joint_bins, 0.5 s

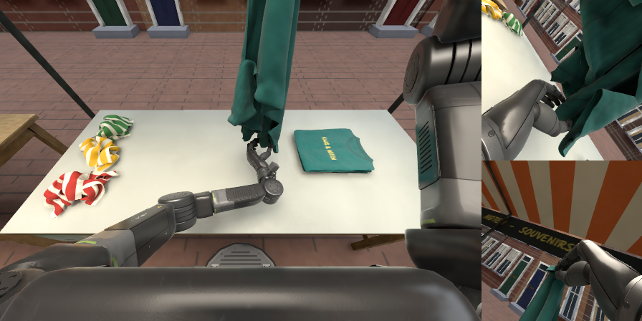R joints 103 18 -27 88 44 -58 26, 487 -61 1680, 79 55 -26, 22 15 96, 0, tips 14 40 125, 21 52 126, 4 54 127, -13 47 122, -27 49 109. L joints 39 -4 -84 70 131 87 7, 526 -96 954, 90 -43 -6, -43 -90 0, 39, tips 15 -19 125, 21 -73 126, 4 -74 126, -12 -75 121, -28 -77 109. Torso joints 382. Base. Head 0 54. Camera 66 -2 1465, 59 0 -81, 0 -100 0

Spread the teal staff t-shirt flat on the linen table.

128 128 128 128 128 128 128 0 128 128 128 128 128 128 128 128 128 128 128 128 128 128 128 128 128 128 128 128 128 128 51 128 123 128 128 134 128 128 134 128 128 133 128 128 133 128 128 128 128 128 128 128
